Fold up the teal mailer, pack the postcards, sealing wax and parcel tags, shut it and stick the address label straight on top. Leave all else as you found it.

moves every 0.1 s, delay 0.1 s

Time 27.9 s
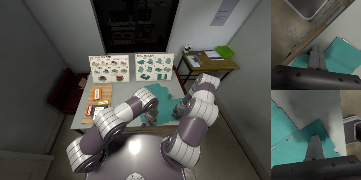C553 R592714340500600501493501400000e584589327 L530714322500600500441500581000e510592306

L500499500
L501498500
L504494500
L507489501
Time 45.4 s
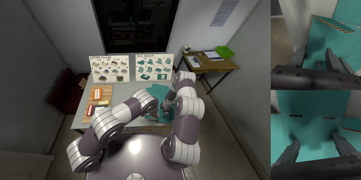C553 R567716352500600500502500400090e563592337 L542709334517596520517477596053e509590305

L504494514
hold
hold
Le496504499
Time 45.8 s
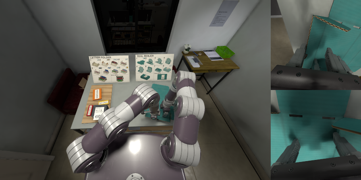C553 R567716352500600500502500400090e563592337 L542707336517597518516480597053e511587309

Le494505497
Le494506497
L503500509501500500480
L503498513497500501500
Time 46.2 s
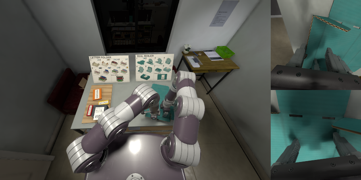C553 R567716352500600500502500400090e563592337 L542707336517597518516480597054e511587309

L504496519492499501474
L505498516488500501500
L501503504488500501497
L500503497491500500500
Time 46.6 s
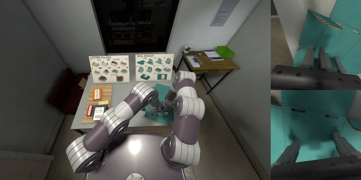C553 R567716352500600500502500400090e563592336 L543706340514599507516491598016e509589312

L499502495495500500500
hold
L499500498
L499500499500500500487
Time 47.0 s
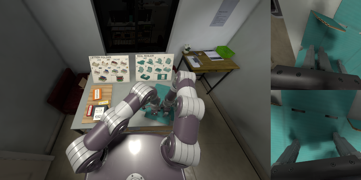C553 R567716352500600500502500400090e563592336 L543707339513599498516500599013e508591315

hold
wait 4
L500499499
hold
hold
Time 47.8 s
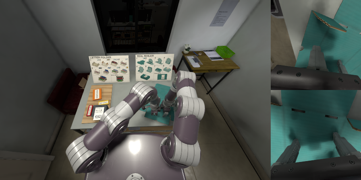C553 R567716352500600500502500400090e563592336 L543707339513599498516500599000e508591314

R498509496 L499500499500500500510
R498506496 L498500498501502500508
R499503496 L498500496502503499516
R499497497500502500500 L497501493503506499500
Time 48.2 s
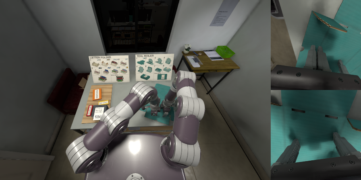C553 R566716351500600500502500400090e563592336 L542707338513599499518499598007e508590314

R501491498500506500500 L495501489503508499518
R503490502500510500500 L494503488504509499500
R505495503500514500500 L494504489504508499506
R506499505500517500500 L495508491503507499500
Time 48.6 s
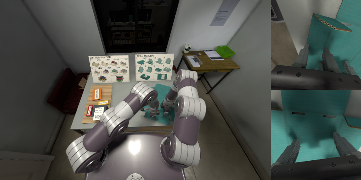C553 R567714351500600500491500400091e563589334 L541708334515599502529493596044e509589312

R506500505500517500500 L497512494502505499500
R504503504500513500500 L498514496
R502507503500509500500 L499513498
R501509501 L499510499
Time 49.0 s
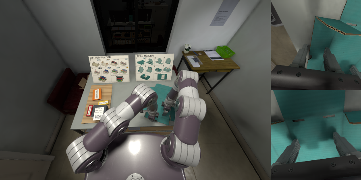C553 R570715353499600500470500405091e565590335 L540713332516599504534491594044e510591311

R500509499 L498507499
R499508498 L499503499
R499510498
hold
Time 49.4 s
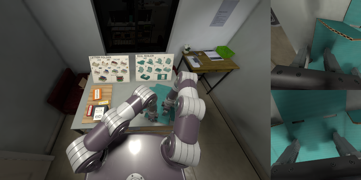C553 R571716355500600500468500405091e566593336 L540716332516599504534491594044e511595313

hold
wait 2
L500500501
L501500502
hold
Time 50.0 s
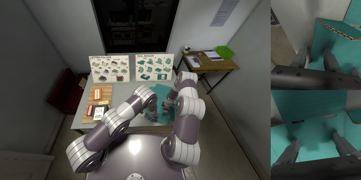C553 R571716355500600500468500405091e566593336 L540716332516599504534491594044e511595313

hold
hold
L500500502
L501500505
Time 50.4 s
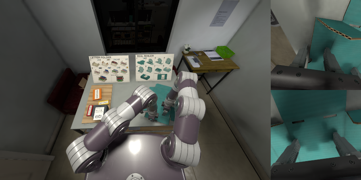C553 R571716355500600500468500405091e566593336 L540716333516599504534491594044e511595313

L503500507
L504499508
L504493509
L504488511
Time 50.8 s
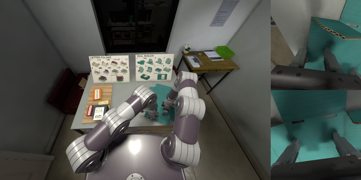C553 R571716355500600500468500405090e566593336 L541716335516599503534492594045e511596314

R499510498499500500500 L505486512
L506486513
L506488513
L505491511
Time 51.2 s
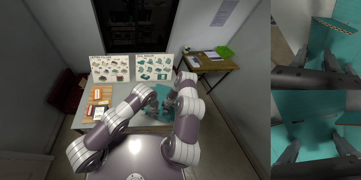C553 R571716355500600500467500405090e566593337 L542710338516599503534492594045e509592315

L504495508
L503498506
hold
hold
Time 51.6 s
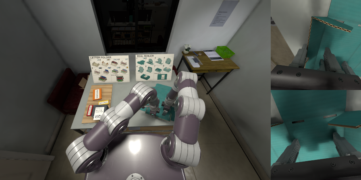C553 R571716355500600500467500405090e566593337 L543708340516599503534492594045e509591315

L502498506
L503496509
L503494511
L503493513
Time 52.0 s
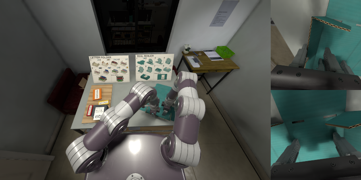C553 R571716355500600500467500406090e566593337 L543707341516599503534492594045e508591315

L504493514501501500500
L504494515
L503495512
L503496509
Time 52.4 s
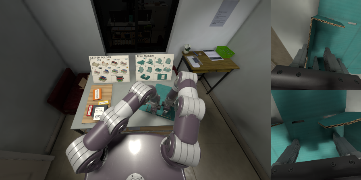C553 R571716355500600500467500406090e566593336 L545705346516599503535491593045e507591316

L502498506
hold
hold
L501500501499500500497
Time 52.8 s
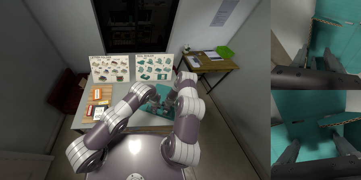C553 R571716355500600500467500406090e566593336 L545705347516599503535491593045e507592316

L500501499498500500486
L499503497496500501500
L499505496495500501487
L499505497496500501500
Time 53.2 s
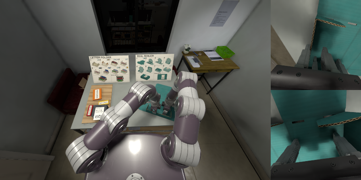C553 R571716355500600500467500406090e566593337 L545705346514599499535496594020e507593317

L499504498497500501500
L500502499
hold
hold
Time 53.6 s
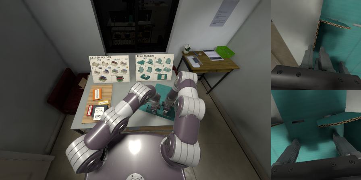C553 R571716355500600500467500406090e566593336 L544707344513599495535500594019e507595317

L501500501500500500491
hold
L501500502
hold
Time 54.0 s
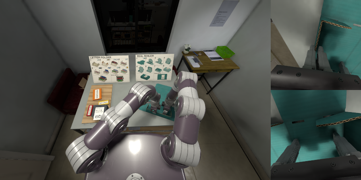C553 R571716355500600500467500406090e566593336 L544707344513599495535501594010e507595317

L501500502501500499490
hold
hold
hold
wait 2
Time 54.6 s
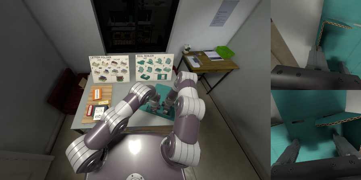C553 R571716355500600500467500406090e566593337 L544707344513599495535500594003e507595318

R499503497
R499495497
R500480498 L501500503501499500500
R500464500 L499500499
R500457500 L498499495500498500500
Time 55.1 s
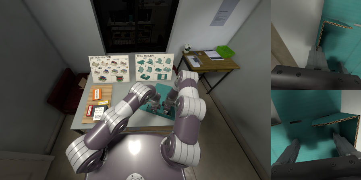C553 R570713354500600499467499405091e565589334 L544706344513599495535500594003e506594316

R501460502500498500500 L498498493500497500500
R505472510500492500500 L498498490500494500500
R508486518500487500500 L498500487499492500500
R509496521500486500500 L499500485499489500500
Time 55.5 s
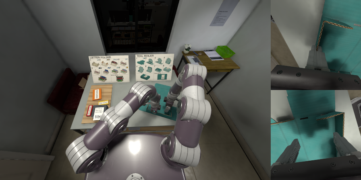C553 R572697356500600500472500404091e564576330 L544706342514599497530499595003e507592315

R509499522500485500500 L498500482499488500500
R509500520500485500500 L498500481499487500500
R508499519500487500503 L498500482499487500500
R506499514501490499500 L499500484499489500500
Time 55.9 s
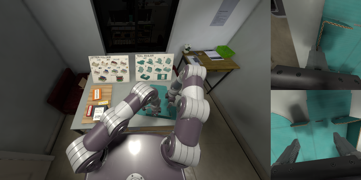C553 R576697365499600499494499400091e566580331 L543706335514599499513499599003e509589312

R503500510501493499500 L499500486499491500500
R501500504 L499500490499493500500
R500499501500499500500 L499501493499496500500
L499501496499498500500
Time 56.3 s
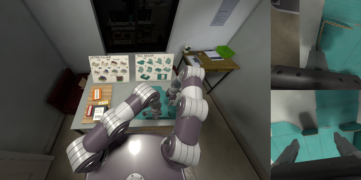C553 R578697370500600499505499400094e566582333 L543706330514599501499499600003e510587309

hold
hold
hold
hold
L499500498
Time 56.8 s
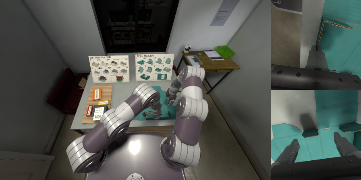C553 R578697370500600499505499400094e566582333 L543707329514599501497500600003e511587309

L498500497
hold
hold
hold
R499502501
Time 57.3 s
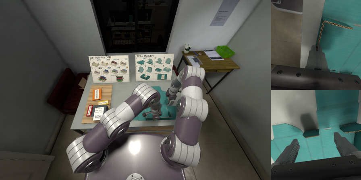C553 R578697370500600499505499400094e566582333 L543707329514599501497500600003e511587309

R498506502
R498512503
R499517503501501500500
R499520501
